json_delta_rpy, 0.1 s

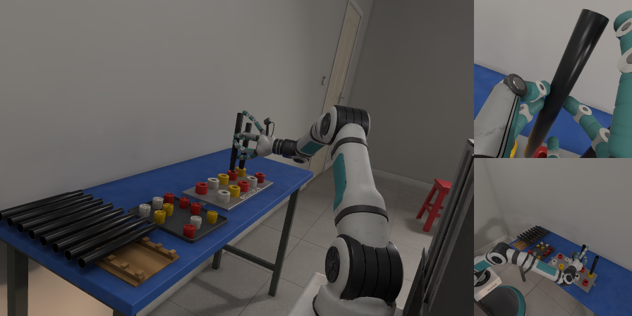R 633 -532 193, 99 12 -4, 8 -83 -56, 66, tips 0 -18 146, 97 -32 140, 11 17 148, -50 68 147, -17 -6 147. Base. Camera 46 652 475, 42 -87 -26, -87 -47 17

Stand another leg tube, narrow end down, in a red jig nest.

{"arm": {"position": {"x": 1.3, "y": -10.0, "z": -2.5}, "rotation": {"roll": 0.8, "pitch": -0.3, "yaw": -0.4}, "grip": 0.32}}
